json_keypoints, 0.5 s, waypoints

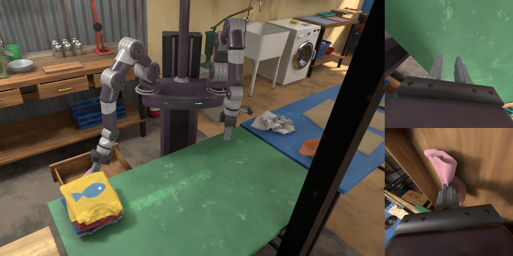R 346 -460 745, 42 -40 -82, -31 78 -54, 3. L 350 185 973, 0 -3 -100, 99 -15 0, 30. Base. Camera 1399 -144 1709, -83 13 -55, 11 99 6
{"right": {"points": [296.2, -412.3, 842.9, 349.9, -469.1, 751.1, 342.9, -451.4, 738.9]}, "left": {"points": [350.1, 188.4, 1093.2, 374.3, 180.9, 973.3, 324.8, 188.5, 973.3]}, "base": [0.0, 0.0, 0.000]}

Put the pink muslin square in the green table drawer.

{"right": {"points": [274.2, -380.4, 807.9, 331.8, -438.3, 719.3, 325.8, -421.9, 707.3]}, "left": {"points": [350.3, 188.0, 1093.2, 374.4, 180.4, 973.3, 324.9, 188.0, 973.3]}, "base": [-0.1, 0.0, -0.001]}
